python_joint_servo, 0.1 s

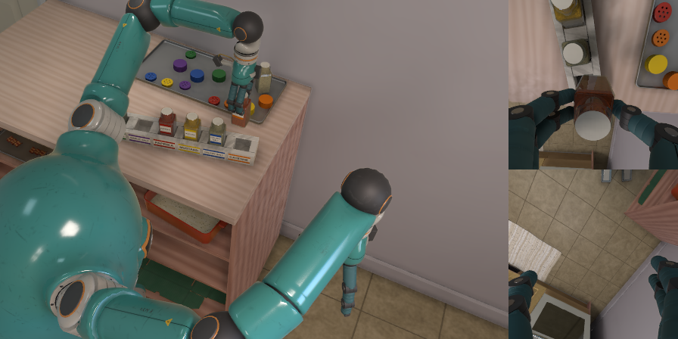R joints 158 72 -104 80 -56 105 129, 510 -252 1150, 0 0 -100, 0 100 0, 126, tips 0 -75 146, 12 74 147, -12 74 147. L joints 146 92 -96 106 -64 100 100, 451 317 1055, 0 1 -100, 55 83 1, 37, tips 0 28 145, 12 -27 146, -12 -27 146. Torso joints 384. Base. Camera 213 -650 1947, 19 62 -76, 98 -20 8
right.servo_j([2.751, 1.251, -1.822, 1.390, -0.978, 1.835, 2.245])
right.gripper.move(0.126)
right.move_thumb(0.000, -0.075, 0.146)
right.move_index(0.012, 0.074, 0.147)
right.move_middle(-0.012, 0.074, 0.147)
left.servo_j([2.539, 1.613, -1.671, 1.845, -1.119, 1.749, 1.739])
left.gripper.move(0.037)
left.move_thumb(0.000, 0.028, 0.145)
left.move_index(0.012, -0.027, 0.146)
left.move_middle(-0.012, -0.027, 0.146)
torso.move(0.384)
base.move(0.000, 0.000, 0.000)

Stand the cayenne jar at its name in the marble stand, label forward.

right.servo_j([2.753, 1.251, -1.821, 1.390, -0.977, 1.836, 2.246])
left.servo_j([2.511, 1.579, -1.720, 1.899, -1.127, 1.641, 1.976])
left.gripper.move(0.023)
left.move_thumb(0.000, 0.007, 0.138)
left.move_index(0.012, -0.011, 0.141)
left.move_middle(-0.012, -0.011, 0.142)
